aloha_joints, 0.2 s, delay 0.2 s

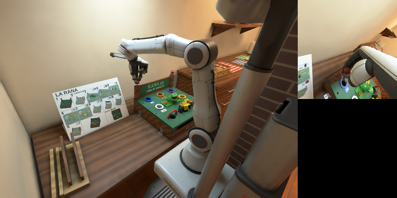R joints -10 11 92 -67 82 59, 652 -41 273, 0 -10 -100, 50 -86 8, 16, tips 21 45 176, 34 80 178, 9 84 178, -14 61 79, -31 59 72. Torso joints 386. Base. Camera -142 527 705, 64 -56 -52, -63 -77 5
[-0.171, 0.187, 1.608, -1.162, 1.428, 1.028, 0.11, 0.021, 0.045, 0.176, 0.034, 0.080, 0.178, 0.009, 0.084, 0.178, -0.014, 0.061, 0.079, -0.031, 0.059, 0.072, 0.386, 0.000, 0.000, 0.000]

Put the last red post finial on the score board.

[-0.174, 0.185, 1.619, -1.166, 1.418, 1.046, 0.01, 0.024, 0.067, 0.169, 0.032, 0.068, 0.174, 0.008, 0.071, 0.171, -0.014, 0.061, 0.079, -0.030, 0.059, 0.072, 0.386, 0.000, 0.000, 0.000]
